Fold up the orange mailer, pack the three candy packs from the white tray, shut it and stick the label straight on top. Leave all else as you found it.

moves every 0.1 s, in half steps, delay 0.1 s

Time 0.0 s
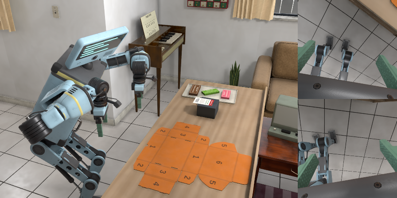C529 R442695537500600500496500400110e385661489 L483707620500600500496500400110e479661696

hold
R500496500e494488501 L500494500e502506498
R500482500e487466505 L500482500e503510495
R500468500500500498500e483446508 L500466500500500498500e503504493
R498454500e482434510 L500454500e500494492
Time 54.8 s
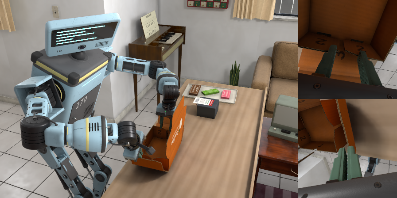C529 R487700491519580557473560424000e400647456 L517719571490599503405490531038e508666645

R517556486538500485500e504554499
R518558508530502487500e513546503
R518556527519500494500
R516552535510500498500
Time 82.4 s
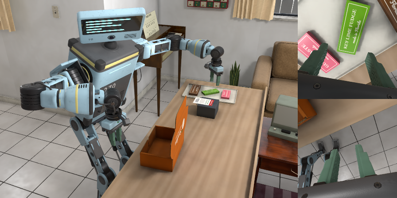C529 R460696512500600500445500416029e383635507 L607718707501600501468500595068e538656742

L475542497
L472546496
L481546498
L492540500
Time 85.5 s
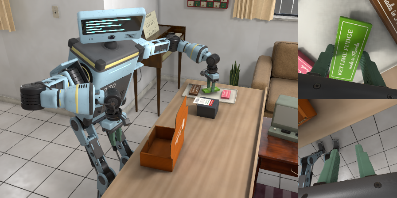C529 R460696512500600500445500416029e383635507 L600726705500600501465500594047e536656744

L465416453500474502500
L453422435500468502500
L439446417500468500500
L427470403500470500500
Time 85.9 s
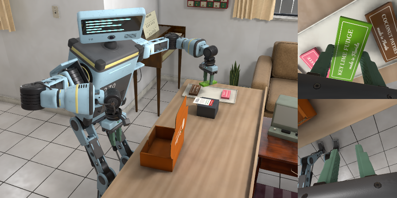C529 R460696512500600500445500416029e383635507 L590710691501600501445500583047e535654745

L424488398500472502500e525496476
L423498394498474502500e531496464
L423500394498476500500e536500457
L419504395500476502500e541504446
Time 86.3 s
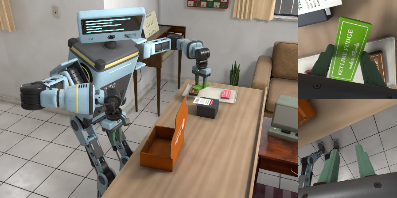C529 R460696512500600500445500416029e383635506 L573708668501600500429500571047e542654738

L421500395500476502500e546504432
L423500394498476500500e546502422
L421502395498476500500e546504410
L422498397498476500500e541502401
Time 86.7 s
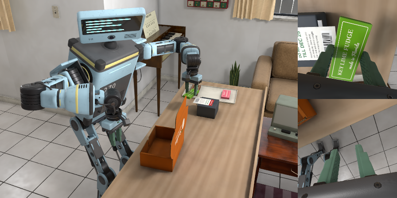C529 R460696512500600500445500416029e383635507 L553708641500600500416500555047e552655720

L422500397500474502500e538504393
L421500395500474502500e531504382
L425500394500476500500e522504376
L427500393498478500500e511502375
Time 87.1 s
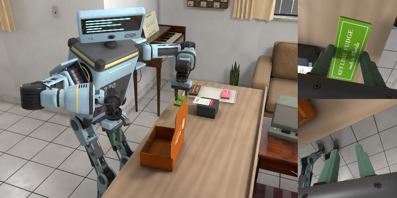C529 R460696512500600500445500416029e383634507 L538708620500600501409500540047e559655694

L437500393498484502500
L447500391500490500500
L457500389500494500500
L463502387
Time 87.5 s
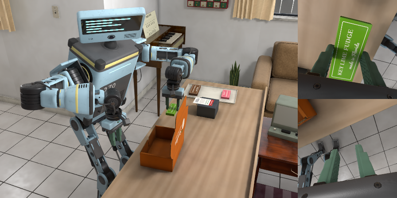C529 R460696512500600500445500416029e383635507 L526709596499600501405499532047e557656666

L467502389498500500500e464498393
L467504389e457494397
L467502389
L469502388
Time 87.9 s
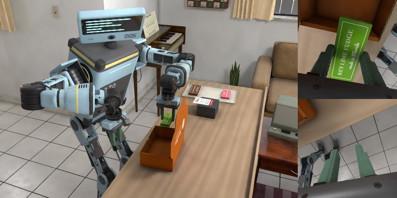C529 R460696512500600500445500416029e383635507 L517710568499600501405499532047e547656642

L468502386
L469504390
L473502406
L481502424
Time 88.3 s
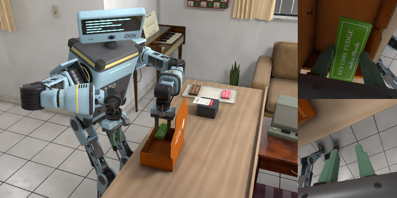C529 R460696512500600500445500416029e383635507 L511710548499600501405499532047e529656622

L492500457
L499500488
hold
hold
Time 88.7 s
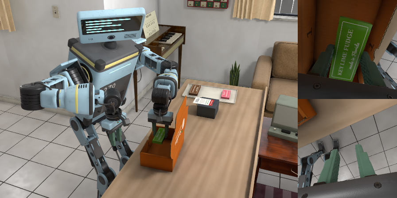C529 R460696512500600500445500416029e383635507 L510711543499600500405499532047e524656618

hold
hold
L502524500e500504500
L502550500
